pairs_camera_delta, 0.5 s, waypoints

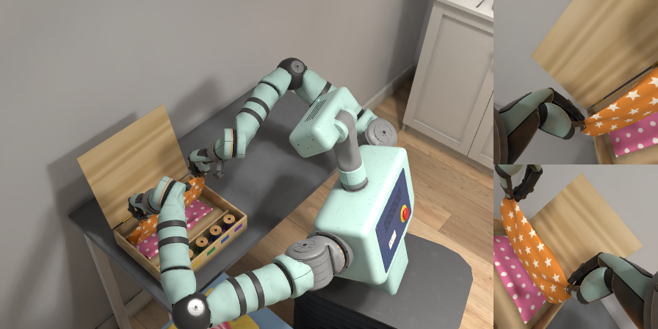R -138 29 1575, -8 65 76, -88 -40 26, 0, tips 13 35 102, 17 45 104, 3 45 104. L -280 139 1471, -8 65 76, 88 41 -25, 0, tips 12 -34 103, 17 -44 104, 4 -44 104. Base. Camera 1332, -1 -69 -72

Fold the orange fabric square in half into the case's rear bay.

R: position x=+38 y=+60 z=+11 rotation rx=-0.9 ry=+1.1 rz=-1.0 thumb thumb_x=+1 thumb_y=+7 thumb_z=-3 index index_x=+0 index_y=-6 index_z=-2 middle middle_x=+1 middle_y=-2 middle_z=-1 | L: position x=+38 y=+61 z=+12 rotation rx=-1.0 ry=+1.3 rz=-1.2 thumb thumb_x=+2 thumb_y=-10 thumb_z=-4 index index_x=+0 index_y=+8 index_z=-3 middle middle_x=+0 middle_y=+2 middle_z=-1
